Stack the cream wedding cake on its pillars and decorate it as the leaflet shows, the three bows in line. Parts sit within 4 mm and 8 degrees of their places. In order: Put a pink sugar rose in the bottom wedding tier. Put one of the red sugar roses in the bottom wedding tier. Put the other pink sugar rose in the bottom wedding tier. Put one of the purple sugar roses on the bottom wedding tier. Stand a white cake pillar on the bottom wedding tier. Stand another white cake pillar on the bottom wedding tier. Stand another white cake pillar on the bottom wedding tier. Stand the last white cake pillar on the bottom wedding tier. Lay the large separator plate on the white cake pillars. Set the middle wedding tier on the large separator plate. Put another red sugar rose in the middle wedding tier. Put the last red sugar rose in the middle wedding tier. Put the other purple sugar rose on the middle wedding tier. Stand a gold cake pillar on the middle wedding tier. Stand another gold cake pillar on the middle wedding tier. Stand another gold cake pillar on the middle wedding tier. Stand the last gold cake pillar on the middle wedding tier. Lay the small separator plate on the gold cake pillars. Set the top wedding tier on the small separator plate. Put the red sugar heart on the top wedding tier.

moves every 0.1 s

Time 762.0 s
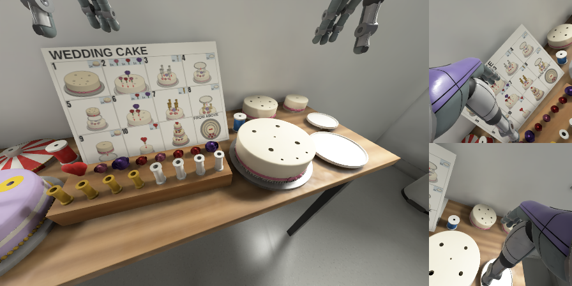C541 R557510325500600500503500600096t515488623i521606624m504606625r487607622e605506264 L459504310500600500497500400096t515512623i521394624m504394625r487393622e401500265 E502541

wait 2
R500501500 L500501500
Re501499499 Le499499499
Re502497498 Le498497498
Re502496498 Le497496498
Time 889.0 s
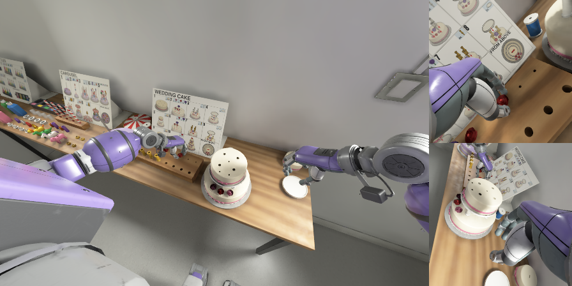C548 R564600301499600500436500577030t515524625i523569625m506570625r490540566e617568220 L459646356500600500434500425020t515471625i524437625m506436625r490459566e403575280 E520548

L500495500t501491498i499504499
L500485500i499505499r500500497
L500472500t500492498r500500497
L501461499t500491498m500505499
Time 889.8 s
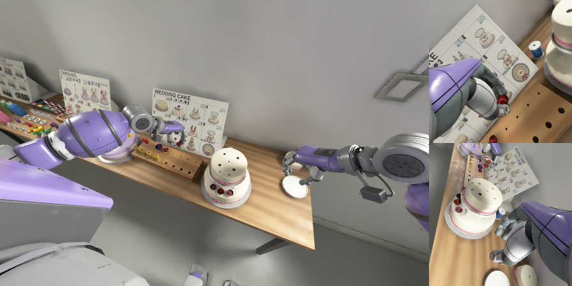C548 R564600301499600500436500577030t515524625i523569625m506570625r490540566e617568220 L464619351500600501434501425018t515470624i524437625m506437626r490459558e396563281 E520548

L532469473500501500500t500488497i499506498m500506497r500499498
L536477469r500499498
L539483466
L540489465
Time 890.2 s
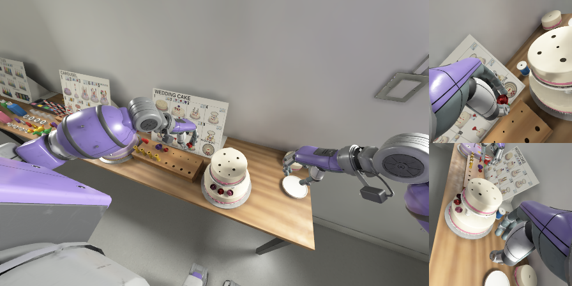C548 R564600301500600500436500577030t515524625i523569625m506570625r490540566e617569220 L480608338500600501434501425017t515470624i524438625m506437625r490458556e398566283 E520548

L540492465
L541492464
L540492465
L539493466
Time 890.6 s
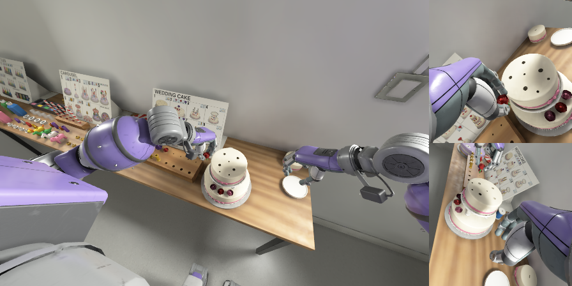C548 R564600301500600500436500577030t515524625i523569625m506570625r490540566e617568220 L497604322500600501434501425017t515470624i524438625m507436625r490458556e410577287 E520548

L531498473
L519505483499501500500e519511504
L510507491
hold
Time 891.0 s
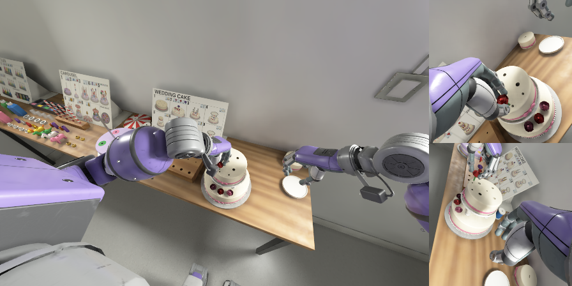C548 R564600301500600500436500577030t515524625i523569625m506570625r490540566e617568220 L507605314500600500433500426017t515470624i524439625m507436625r490458556e420583290 E520548

hold
L500500500
Lt500489497i500503499m499507498r500499500
L500501499501500500500
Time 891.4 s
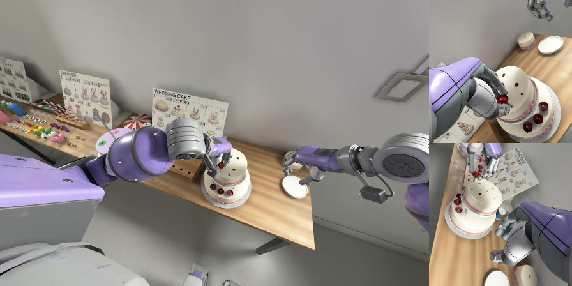C548 R564600301499600500436500577030t515524625i523569625m506570625r490540566e617568220 L507605314500600500433500426017t515469624i524439625m506436625r490457556e420584290 E520548

L500501498502500501500
L500502498
L500504499
L499505500
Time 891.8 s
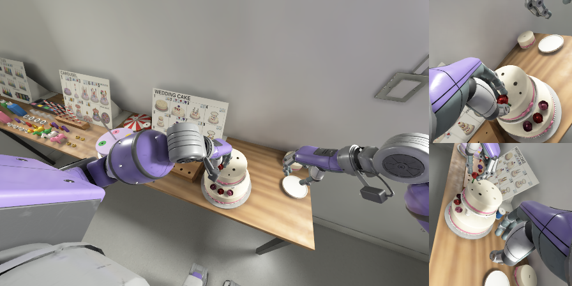C548 R564600301499600500436500577030t515524625i523569625m506570625r490540566e616568220 L507606313499600502433501426017t515469624i524439625m506436626r490457556e420584289 E520548

L499505500t499493498i499501500m500506498
L500506500
L500507500
L500508500
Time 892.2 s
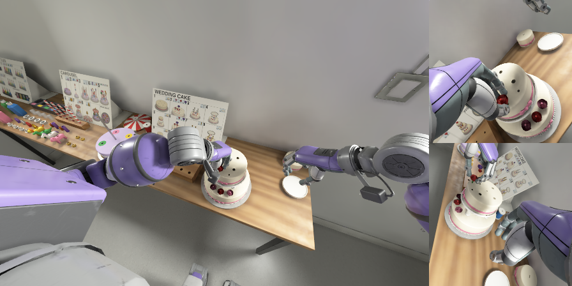C548 R564600301499600500436500577030t515524625i523569625m506570625r490540566e617568220 L507609313499600502433501426018t515470624i524438625m506436626r490457556e420585288 E520548

L500509500
L500507500
L500504500
L500503500
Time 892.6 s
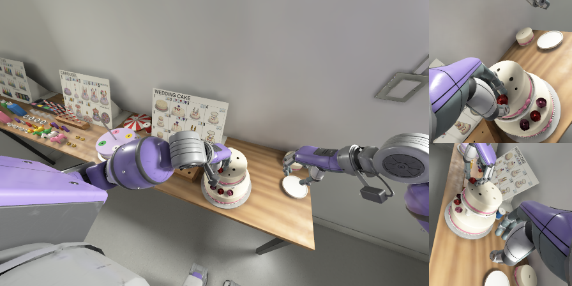C548 R564600301499600500436500577030t515524625i523569625m506570625r490540566e617568220 L507612313499600502433501426018t515470624i524438625m506437626r490457556e419585286 E520548

hold
Lt499491498i500504499
Lt499490497m500506497
Lt500489497i499505499m500507497
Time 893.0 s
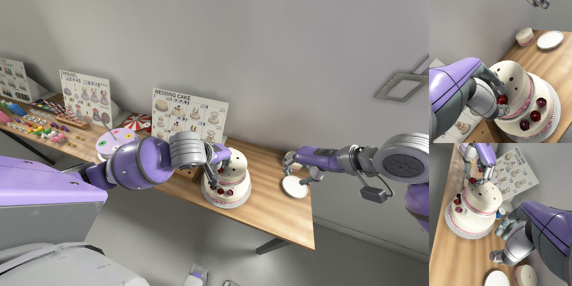C548 R564600301499600500436500577030t515524625i523569625m506570625r490540566e617568220 L507612313500600502433501426017t515470624i524438625m506437625r490457556e419586286 E520548

Lt500494499i499502500m500503499
Lt500501500i500499500m500500501
Li500499500m500499500
Lt500502500i500498500m500498500
Lt500502500i500497500m500498500
L500500500t500503500i500497500m500497500
Lt500506500i500493500m500493500r500502504
